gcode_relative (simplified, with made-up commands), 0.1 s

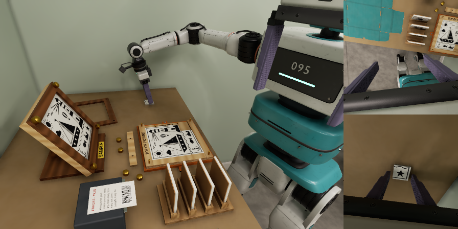R 298 -603 889, -23 6 -97, -25 -97 0, 59. L 358 105 1237, 0 0 -100, 0 -100 0, 128. Base. Camera 708 259 1391, -46 -71 -53, -85 52 5

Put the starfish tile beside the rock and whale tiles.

T1 G91 G1 X-0.5 Y0.4 Z-2.7
